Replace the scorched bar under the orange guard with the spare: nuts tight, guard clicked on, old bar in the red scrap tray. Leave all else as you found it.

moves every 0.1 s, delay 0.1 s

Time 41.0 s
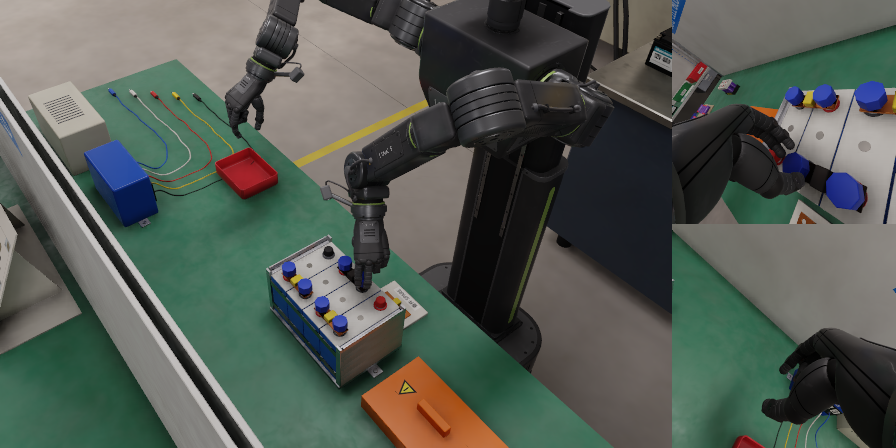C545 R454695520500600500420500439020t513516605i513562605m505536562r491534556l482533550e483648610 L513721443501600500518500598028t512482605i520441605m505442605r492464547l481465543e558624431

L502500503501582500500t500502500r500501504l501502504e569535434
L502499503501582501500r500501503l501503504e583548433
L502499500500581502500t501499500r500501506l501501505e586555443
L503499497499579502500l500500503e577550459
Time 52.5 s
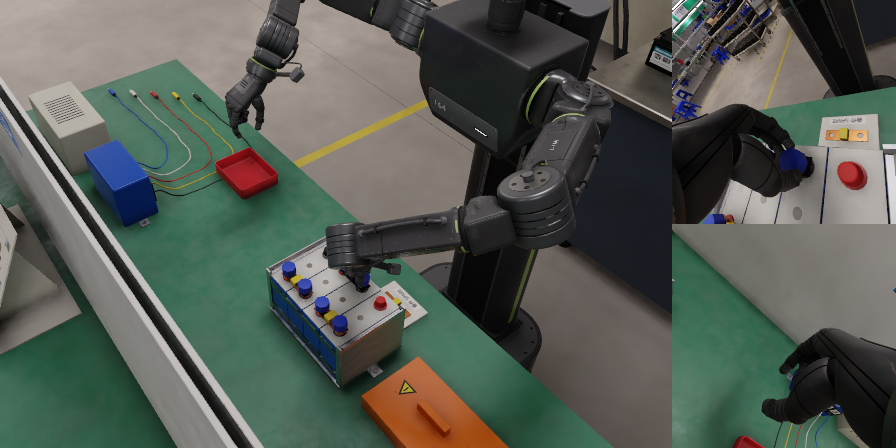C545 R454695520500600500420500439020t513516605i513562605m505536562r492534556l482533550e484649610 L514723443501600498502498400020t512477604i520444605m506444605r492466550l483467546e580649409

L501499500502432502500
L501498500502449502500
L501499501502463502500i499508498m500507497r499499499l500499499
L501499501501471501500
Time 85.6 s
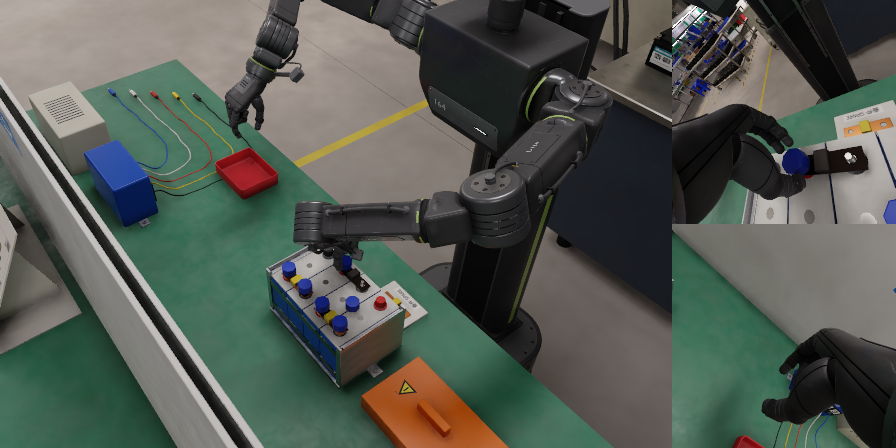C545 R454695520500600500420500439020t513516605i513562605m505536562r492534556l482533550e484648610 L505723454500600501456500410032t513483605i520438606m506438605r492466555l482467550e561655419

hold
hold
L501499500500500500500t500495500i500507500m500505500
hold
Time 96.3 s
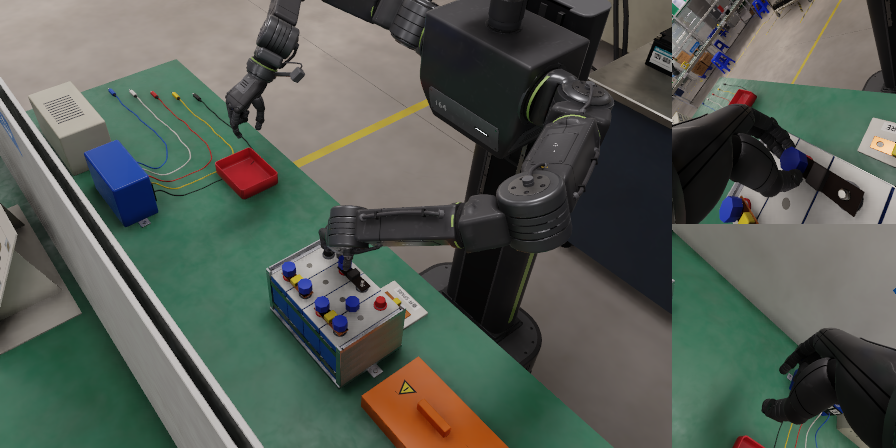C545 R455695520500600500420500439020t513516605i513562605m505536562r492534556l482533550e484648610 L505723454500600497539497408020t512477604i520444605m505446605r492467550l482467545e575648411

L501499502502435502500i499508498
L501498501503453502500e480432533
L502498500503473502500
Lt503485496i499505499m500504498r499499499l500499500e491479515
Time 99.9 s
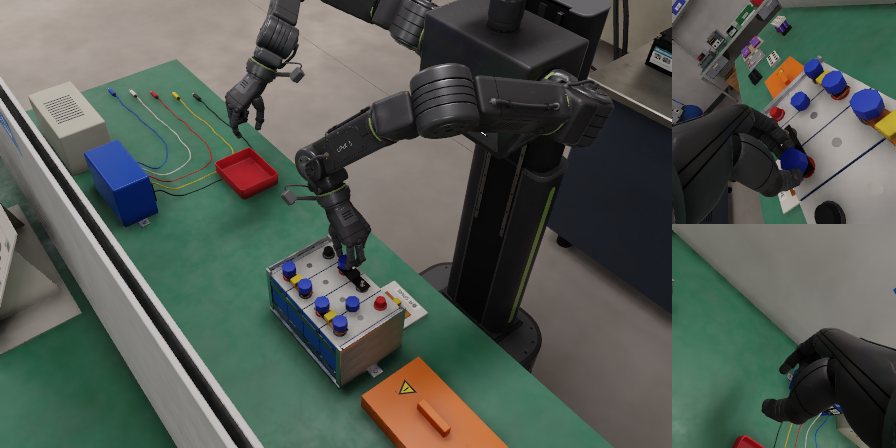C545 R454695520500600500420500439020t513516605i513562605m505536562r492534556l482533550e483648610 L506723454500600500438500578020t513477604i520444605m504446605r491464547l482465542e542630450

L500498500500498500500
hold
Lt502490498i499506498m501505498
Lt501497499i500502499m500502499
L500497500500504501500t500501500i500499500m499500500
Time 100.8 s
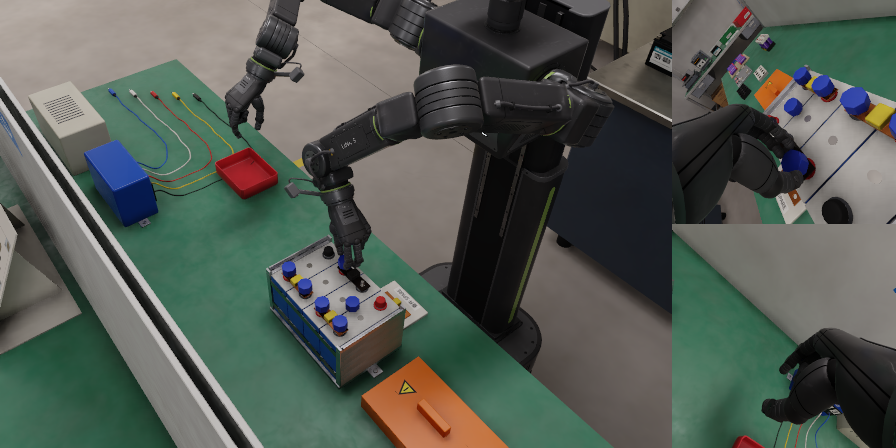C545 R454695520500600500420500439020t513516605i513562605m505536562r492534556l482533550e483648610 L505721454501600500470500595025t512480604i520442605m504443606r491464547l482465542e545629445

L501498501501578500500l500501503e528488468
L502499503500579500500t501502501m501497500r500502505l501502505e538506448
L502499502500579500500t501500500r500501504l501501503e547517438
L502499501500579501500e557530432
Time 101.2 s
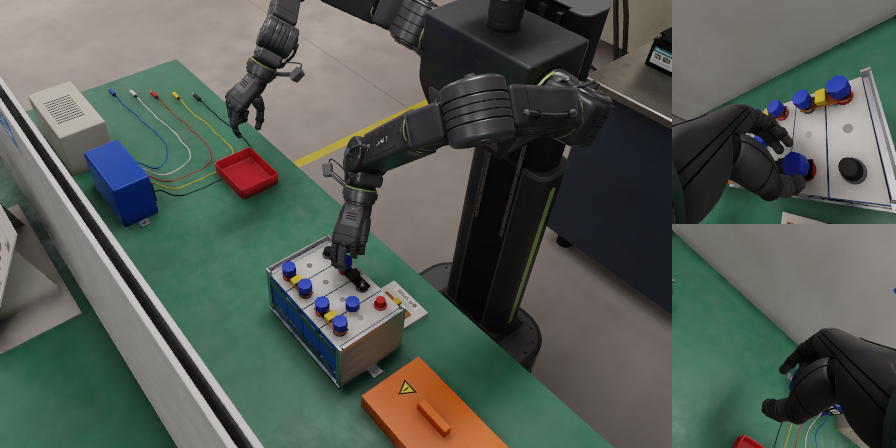C545 R454695520500600500420500439020t513516605i513562605m505536562r492534556l482533550e483648610 L505721454501600500552499585032t513483605i520438606m505438605r491466551l482467546e556628431

L502499500500578501500r500500502l500500501e565538434
L503499500500578501500e567539443
L503499498500577501500r500500502l500500501e559531458
L502500498500576501500r500500502l500500501e539509478
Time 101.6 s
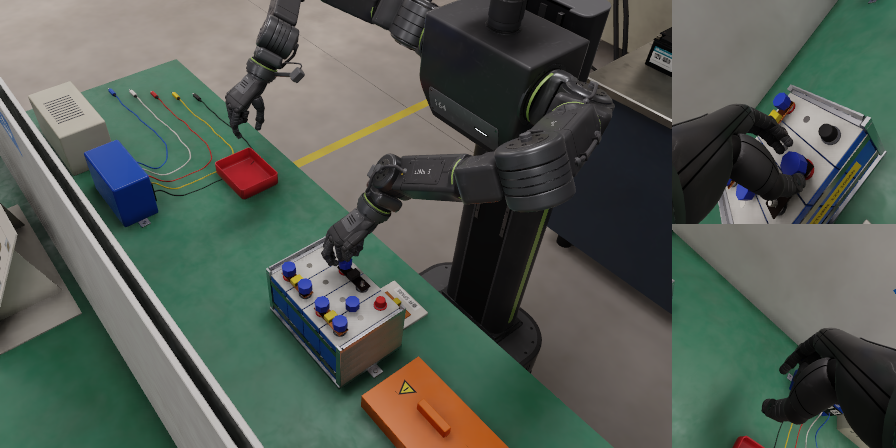C545 R454695520500600500420500439020t513516605i513562605m505536562r492534556l482533550e484648610 L506721455503600500598497517032t513483604i520438606m505438606r491466553l482467547e575638413

L501499498501564502500l500500501
L499498498502550503500r500500502l500500501e496471511
L497497497502537503500l501500501
L496497497501531503500l501500501
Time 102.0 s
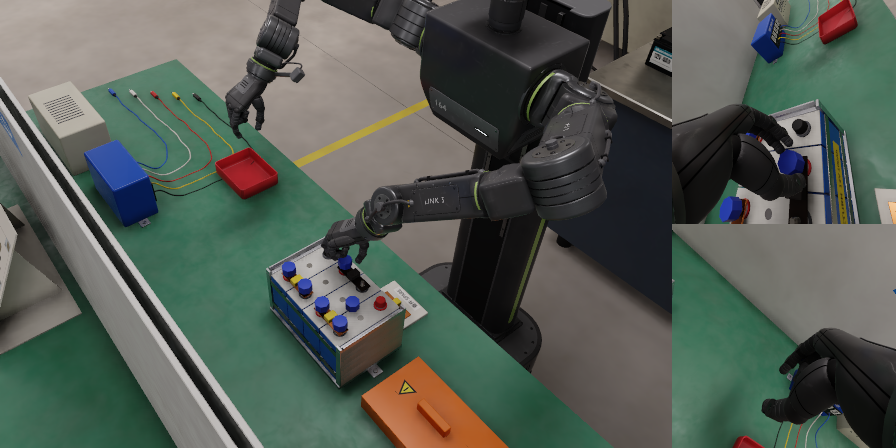C545 R454695520500600500420500439020t513516605i513562605m505536562r492534556l482533550e484648610 L506721455502600500590498456032t513483604i520438606m505438606r491466555l482467549e578633413

L497498498500530503500
L500499499500540501500l500500501
L502499499501554500500e500562489
L503500500501566500500
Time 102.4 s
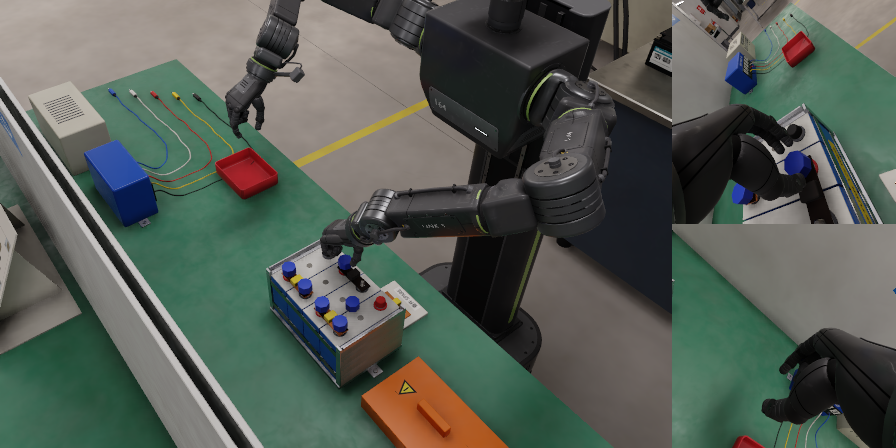C545 R455695520500600500420500439020t513516605i513562605m505536562r492534556l482533550e484648610 L505721454501600498566498425032t513483604i520438606m505438606r492466555l482467550e580646409

L502500501502574500500e468543511
L502501502503578500500e454530522
L501503502502580500500e442510532
L501502502502565500500e449496533
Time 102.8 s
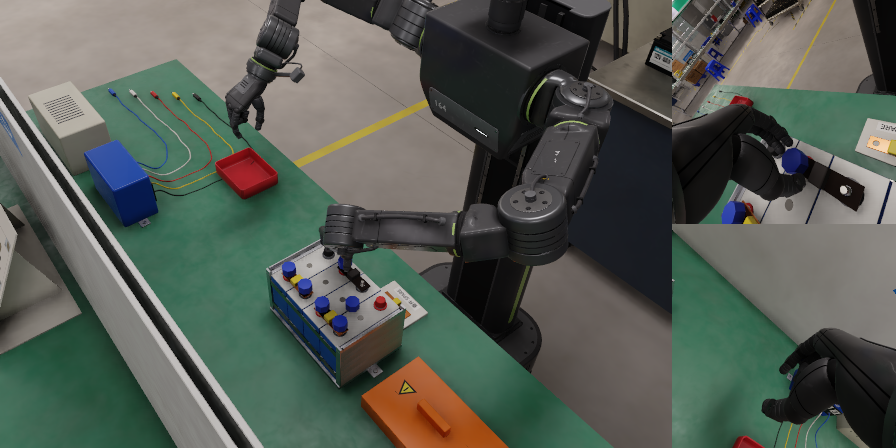C545 R454695520500600500420500439020t513516605i513562605m505536562r492534556l482533550e484648610 L505722454500600499490499400032t513483604i520438606m505438606r492466555l482467550e569657414

L501501501501542500500
hold
hold
hold
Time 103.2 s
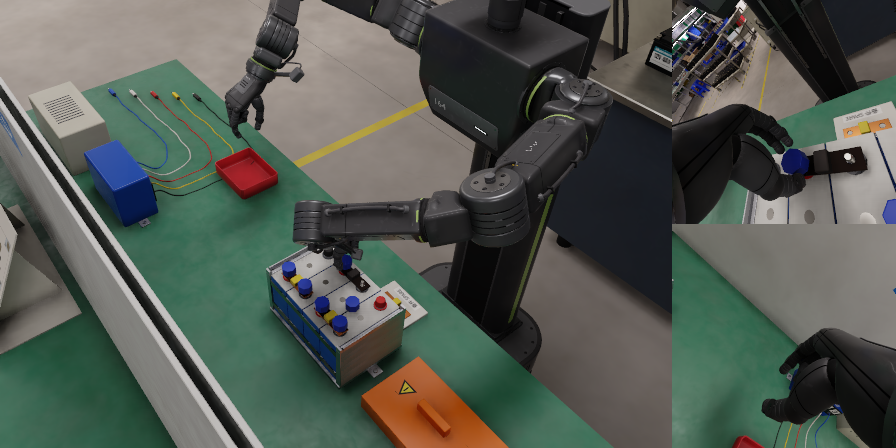C545 R454695520500600500420500439020t513516605i513562605m505536562r492534556l482533550e484647610 L505722454500600501456501410032t513483604i520438606m505438606r492466555l482467550e560655419

hold
Li500501500m500501500
Lt500496501i500506500m500506500
hold
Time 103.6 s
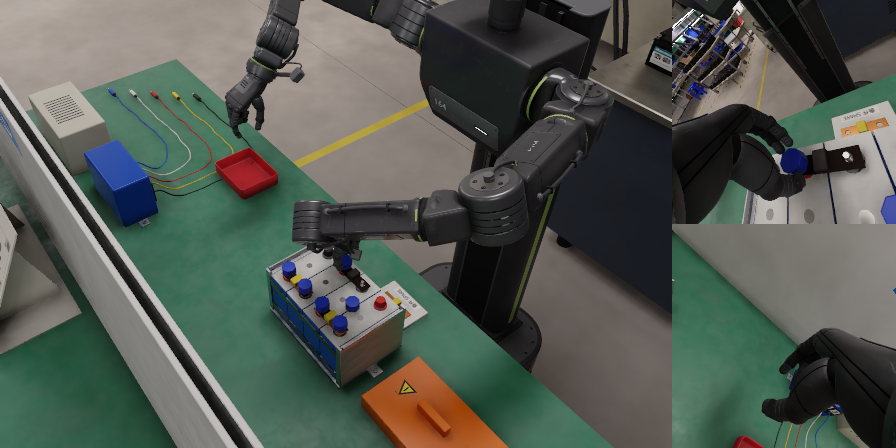C545 R454695520500600500420500439020t513516605i513562605m505536562r492534556l482533550e484647610 L505722454500600500455500411030t513482604i520440606m505440606r492466555l482467550e560655420

Lt500496500i500506499m500506499
Lt500494500i500502500m500506500
Lt500498499m500502499
Lt500492498i499504499m500504498r500500499l500500499
Lt501487496i499507498m500506497r500500497l501500498
Lt501489497
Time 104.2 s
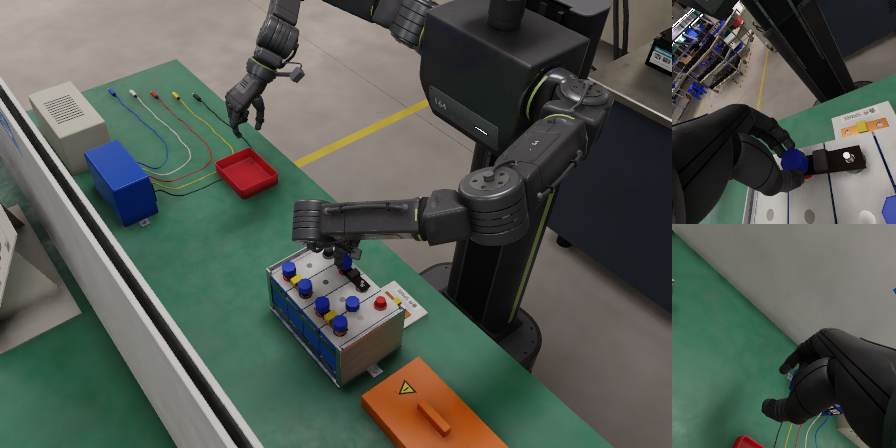C545 R454695520500600500420500439020t513516605i513562605m505536562r492534556l482533550e484647610 L505722454500600500455500411021t513478604i520444605m506444605r492466554l482467549e560655420

L501499500500485500500l501500498
L501499500500463501500r500500498l501500498e525494483
L501499500500442501500r500500498
L502499499500429501500t501489497r500500498l500500498e544480475
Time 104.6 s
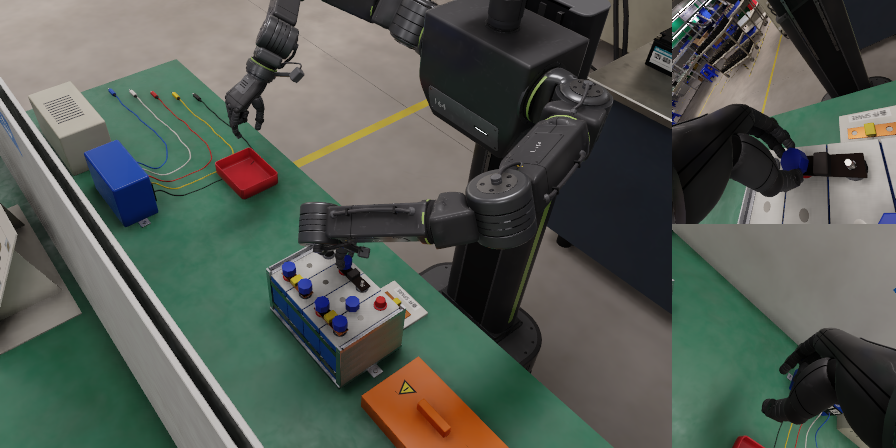C545 R454695520500600500420500439020t513516605i513562605m505536562r492534556l482533550e484648610 L505723454500600499483499401020t512478604i520444605m506445605r492466552l483467547e566654416

L502499499501424501500t502488497i499507498m499505498r500500498l500500498
L502499500501422501500t503487497i499508498m499506498r500500498
L502498501502434501500t504486497r500500498l500499498
L502497501503452502500r500499498
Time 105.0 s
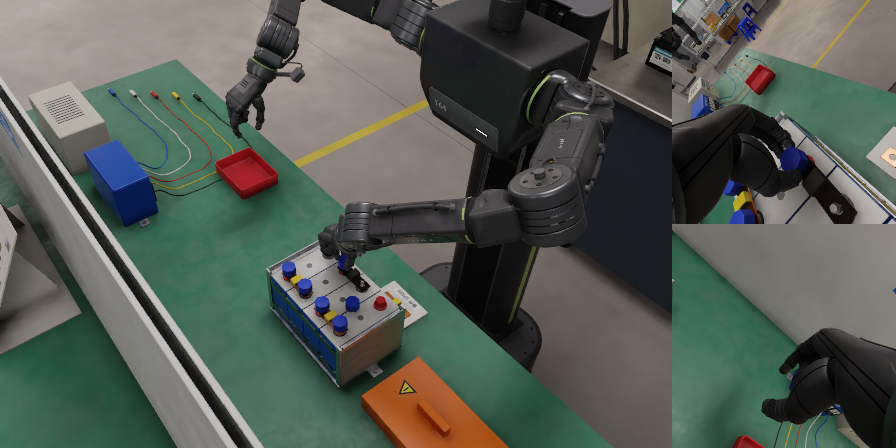C545 R455695520500600500420500439020t513516605i513562605m505536562r492534556l482533550e484648610 L505723454501600498560497420019t511477604i521444605m505446605r492466549l482467544e577642411

L502498502502470502500t504486496
L501498502501480501500t505485496l500499499
L502498501500484501500
L501498500500485500500e486475518
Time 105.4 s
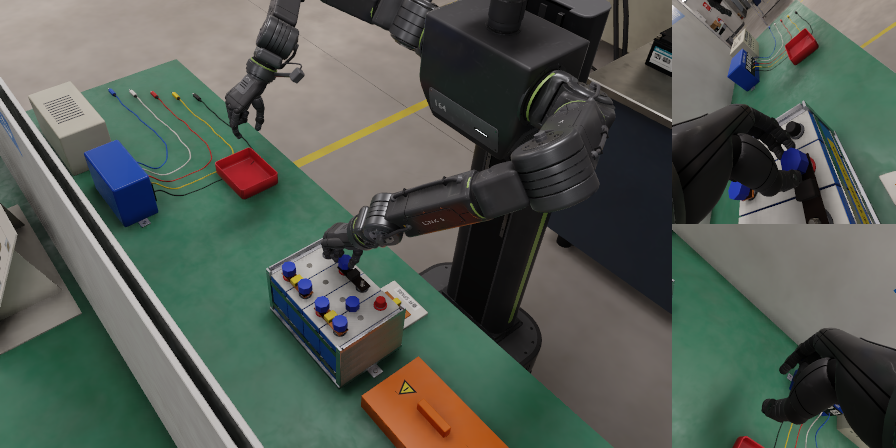C545 R454695520500600500420500439020t513516605i513562605m505536562r492534556l482533550e483648610 L505723454500600500581500441019t511478604i520445605m505447605r492465548l482465543e575630416

L502499501500486500500r500499499e490481514
L502499502500487500500e496491506
L502499503500487500500e505507494
L501499502500486500500
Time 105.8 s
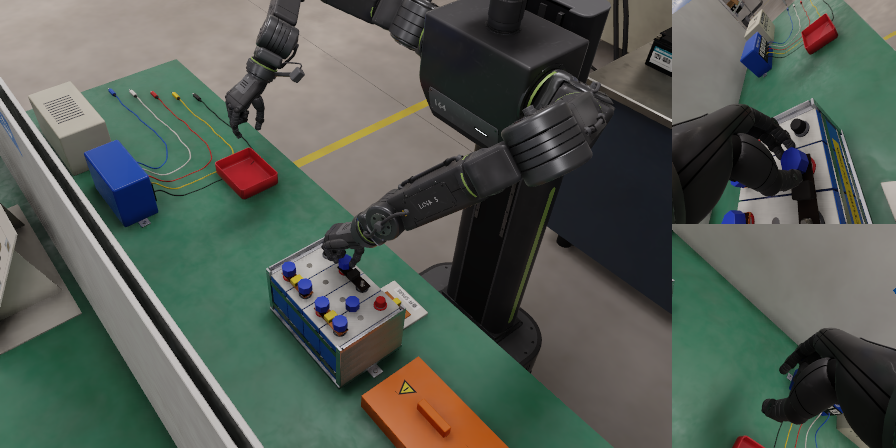C545 R454695520500600500420500439020t513516605i513562605m505536562r492534556l482533550e484648610 L505723454501600500588499453019t511477604i520445605m505446605r492465547l482465543e573626419

L501499502500485501500
L502499502500475501500t507485496i498508498r499499500
L501499502500457501500e516549478
L501499501500439501500
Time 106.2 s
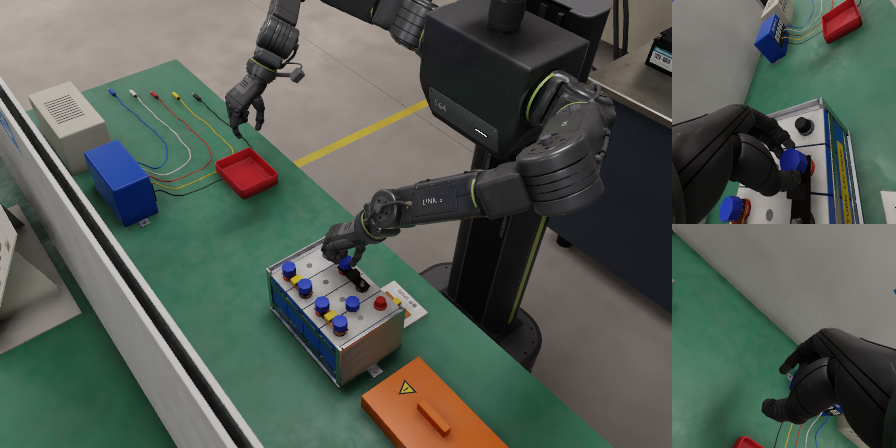C545 R454695520500600500420500439020t513516605i513562605m505536562r492534556l482533550e484648610 L506723454502600500597498476019t510477604i520445605m504446605r491464547l482465543e579638411

L500498501499428502500e480536501
L500498501499423502500e460519516
L500498502499421502500e442492534
L500498502499421501500e433469552
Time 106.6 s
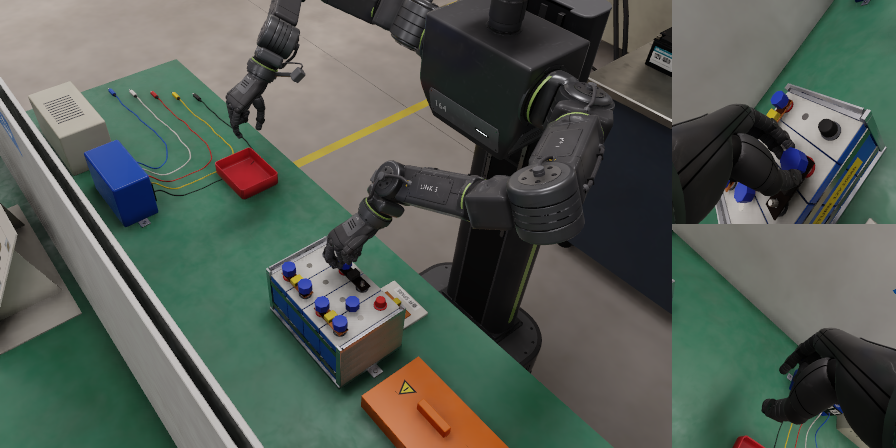C545 R455695520500600500420500439020t513516605i513562605m505536562r492534556l482533550e484648610 L506723454501600502585498552019t511477604i520444605m505446605r491464547l482465543e570645414

L500498502498422501500e432455567
L500498501497422500500t507486496i499509497e438452577
L499498501497421500500e448464575
L499497500498421500500e460482562
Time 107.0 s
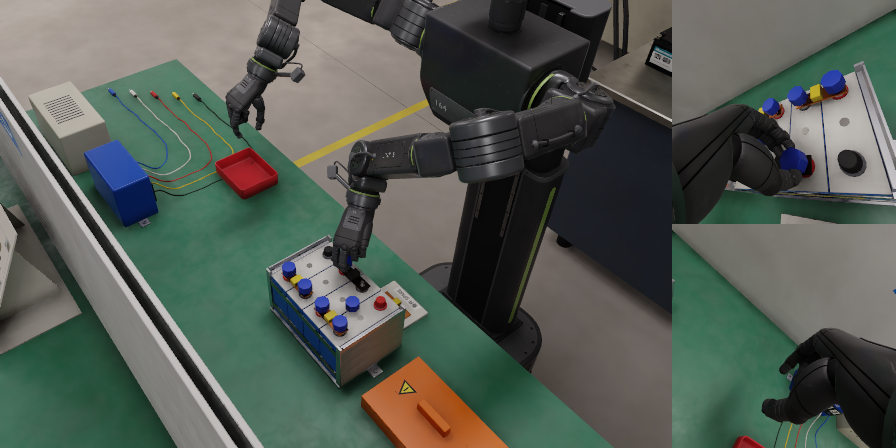C545 R455695520500600500420500439020t513516605i513562605m505536562r492534556l482533550e484648610 L506723454501600501518498598019t512477604i520445605m505446605r491464547l482465543e551631435

L499498500498421500500e469494552
L499498501499434500500e477499540
L499498501499456500500
hold
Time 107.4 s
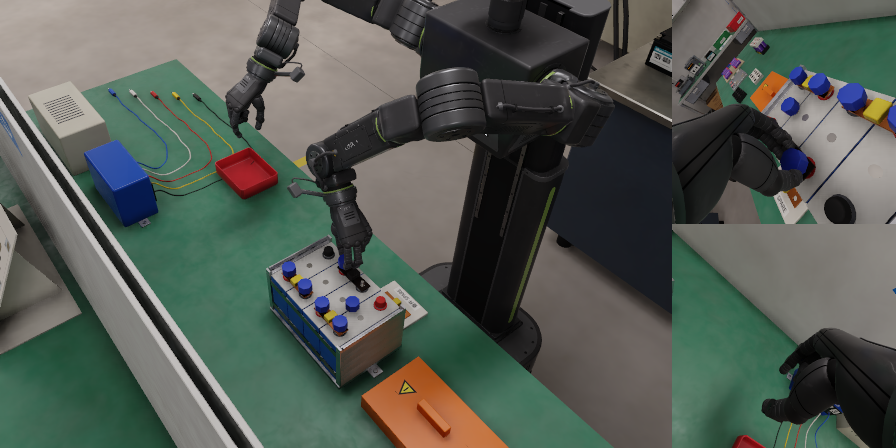C545 R454695520500600500420500439020t513516605i513562605m505536562r492534556l482533550e483648610 L506723454500600500447500585019t512477604i520445605m505446605r491464547l482465543e543630448

L499498500
hold
hold
hold
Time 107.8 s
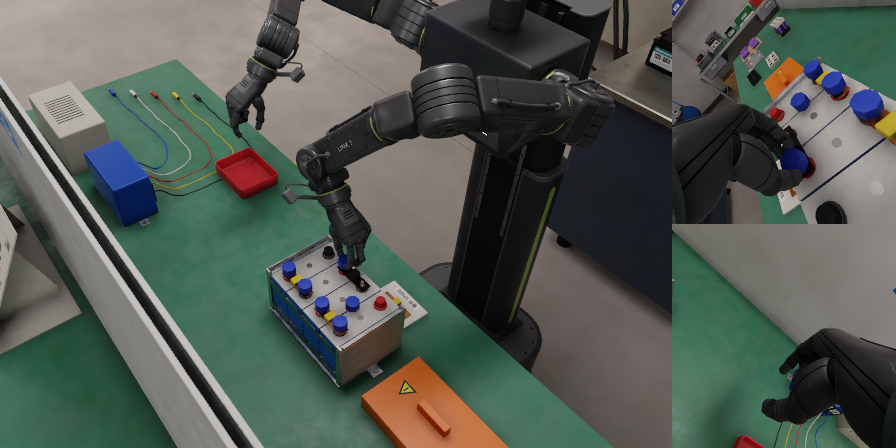C545 R454695520500600500420500439020t513516605i513562605m505536562r492534556l482533550e483648610 L506722454500600500440500580019t512477604i520444605m505446605r491464547l482465543e543630449

Lt504493498i499505499m500502499
L500497499500504500500t500501500i500501500m500501500
L500495499500524500500i500499500m500499500e508498487
L500494499500546500500t500502500i500499500m500499500e515495477
L500494500500565500500t500502500i500498500m500498500
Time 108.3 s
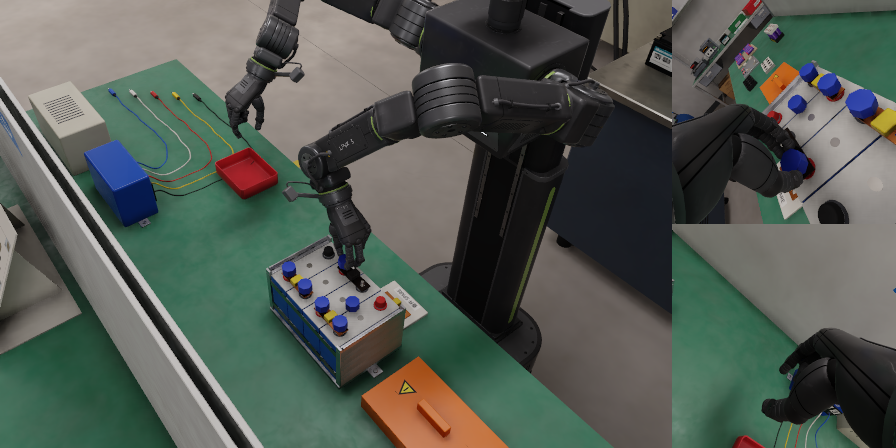C545 R454695520500600500420500439020t513516605i513562605m505536562r492534556l482533550e483648610 L505722454500600500457500590024t512479604i520443605m504443606r491464547l482465543e544629447

L500496501500573500500t500502500i500497500m500498500
L502498502501577500500t500504500i500496500m500495500r500502502l500500502e530493463
L503499502501578500500t501503500m501496500r500501503l500501503e539508447
L503499502501578500500r500502506l501502505e549519436
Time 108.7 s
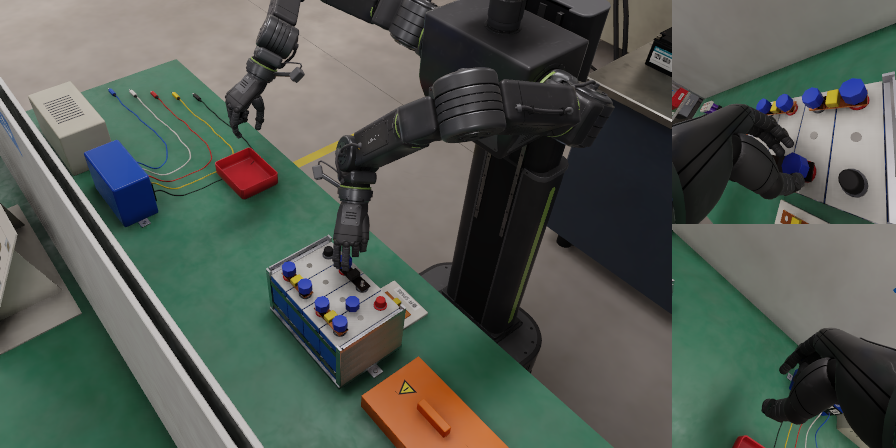C545 R454695520500600500420500439020t513516605i513562605m505536562r492534556l482533550e483648610 L505721454501600501536499593031t512483604i520439605m505440606r491465549l482465544e553626436

L502499501500578500500e559535430
L502499500500578501500r500500503l500500502e565537436
L502499499500578501500r500500502l500500501e564537447
L503500498500578502500l500500501e553521465
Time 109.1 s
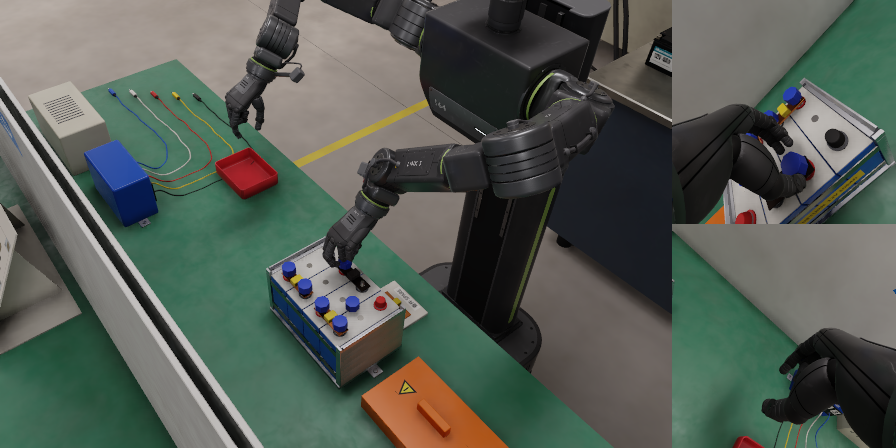C545 R454695520500600500420500439020t513516605i513562605m505536562r491534556l482533550e484648610 L505721455503600501594497535032t513484604i520438605m505439606r491466554l482467548e571636416

L503500499500576502500t500499500r500500502
L501499499501560503500l500500501
L499497499501543503500
L497496497501528503500l501500501e485468520
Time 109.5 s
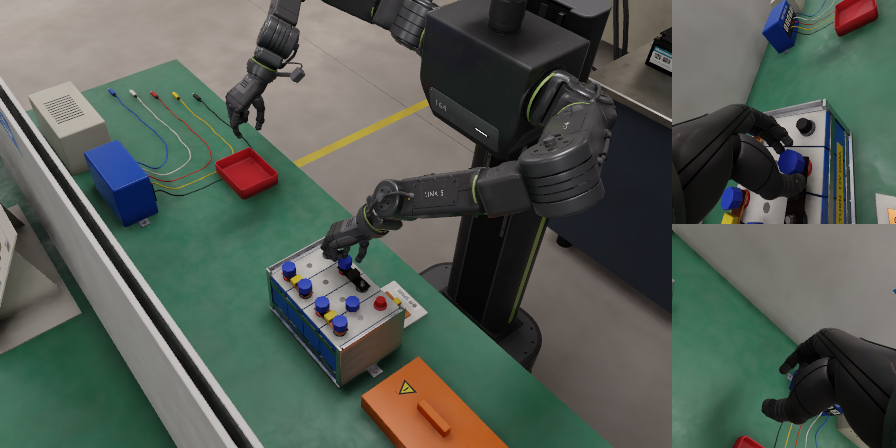C545 R454695520500600500420500439020t513516605i513562605m505536562r492534556l482533550e484648610 L506721455502600500594498465032t513483604i520438605m505439606r491466555l482467549e577631415

L497497497500521502500e495493505
L498498497500518502500
L501500499500518501500
L503500499501519500500
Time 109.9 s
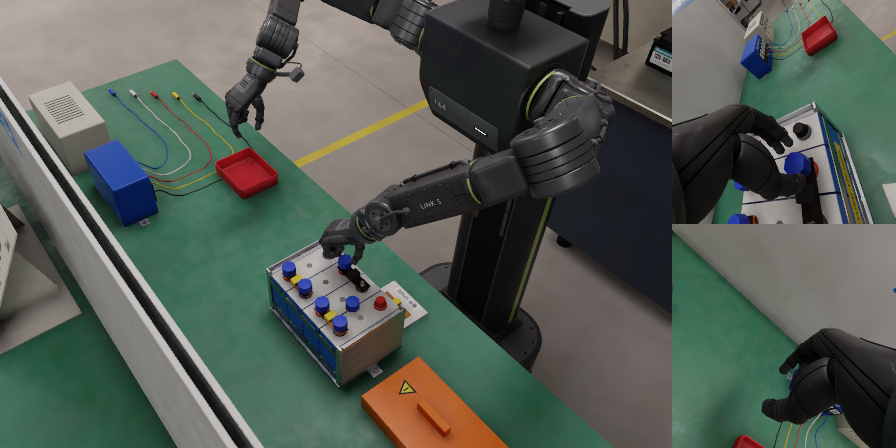C545 R454695520500600500420500439020t513516605i513562605m505536562r492534556l482533550e484648610 L505721454500600499584499446031t513483604i520438605m505439606r491466556l482467550e577632414

L503499500501520500500
L502499500500531500500
L501500500500547500500e497551493
L502500500500562500500
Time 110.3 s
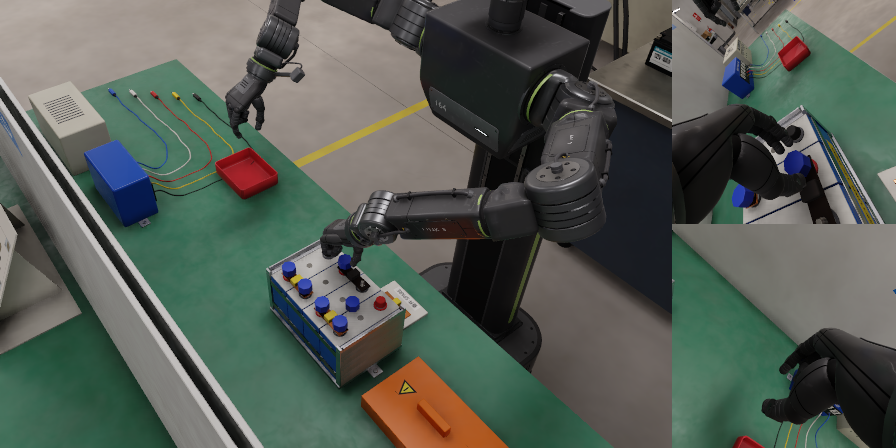C545 R454695520500600500420500439020t513516605i513562605m505536562r492534556l482533550e484648610 L505721454501600499564498423031t513483604i520438605m505439606r491466556l482467550e580647409

L502501500501572500500e466540512
L502502501502577500500e455528522
Re499499498 L501503502502578500500e443508532
Re499499498 L501502502502564500500e449495532
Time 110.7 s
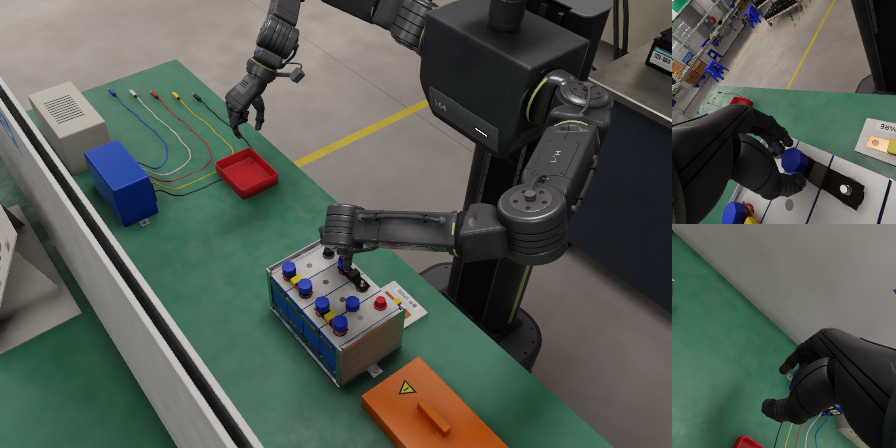C545 R454695520500600500420500439020t513516605i513562605m505536562r492534556l482533550e484648610 L505722454500600499490499401031t513483604i520438605m505439606r491466556l482467550e569657414

L501501502501541500500
hold
hold
L502499498
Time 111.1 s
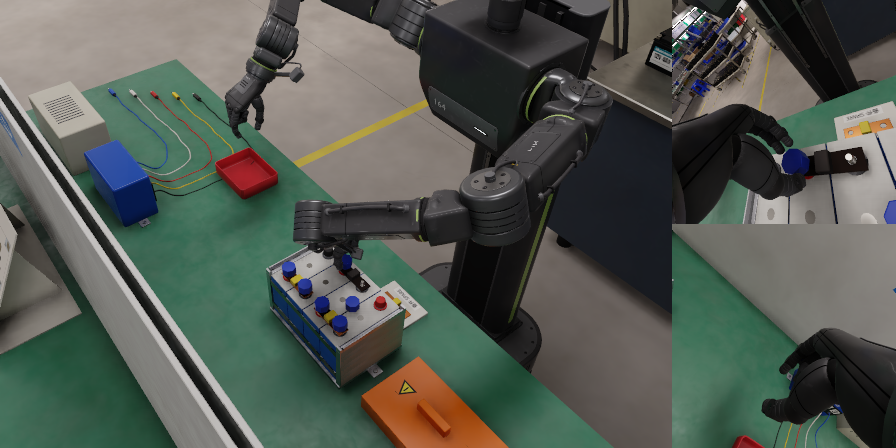C545 R454695520500600500420500439020t513516605i513562605m505536562r492534556l482533550e483648610 L505722454500600500456500410031t513483604i520438605m505439606r491466556l482467550e561655419

hold
Li500501500m500501500
Lt500495500i500506500m500506500
hold
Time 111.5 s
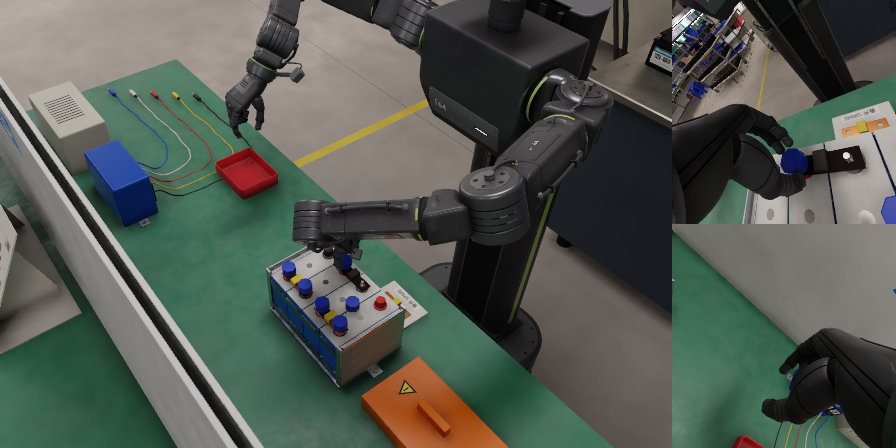C545 R454695520500600500420500439020t513516605i513562605m505536562r492534556l482533550e484648610 L505722454500600500456500410029t513482604i520440606m505440606r491466556l482467550e560655420

Li500506500m500506500
Li500501500m500506500
Lt500496499i500503499m500503499
Lt501490497i499505498m500504497r500500498l500500499
Lt501487497i499507498m500506497l500500498
Lt500490498i499505499m500505498r500500497
L501499500500485500500i499506499m500506498l501500498
